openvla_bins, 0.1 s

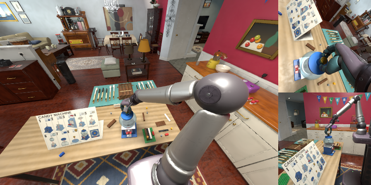R -94 142 699, 1 75 66, -82 -37 43, 31, tips 15 24 124, 24 70 125, 6 69 125, -10 40 66, -21 39 59. Base. Camera 853, 0 -75 -66

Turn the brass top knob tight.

128 128 127 128 96 100 81 128 128 128 128 128 128 128 128 128 128 128 128 128 128 128 128 128 128
